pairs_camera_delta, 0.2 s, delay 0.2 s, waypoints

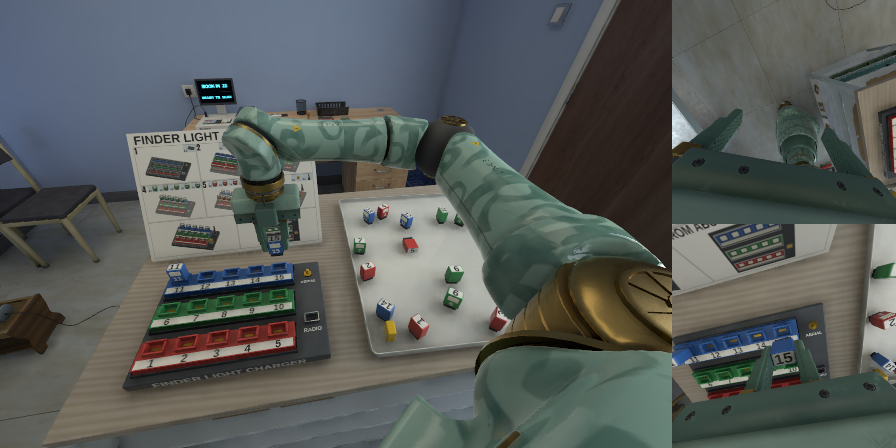R -121 39 512, -1 78 62, 99 -9 13, 29. L -473 271 41, 0 78 62, 44 -56 70, 110. Base. Head -44 39. Camera 469, 0 -78 -62

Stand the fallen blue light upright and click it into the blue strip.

R: position x=+0 y=+27 z=+21 rotation rx=+0.0 ry=+0.0 rz=+0.0 grip=-10 | L: position x=+0 y=+0 z=+0 | base forward=+0 left=+0 turn_left=+0.0
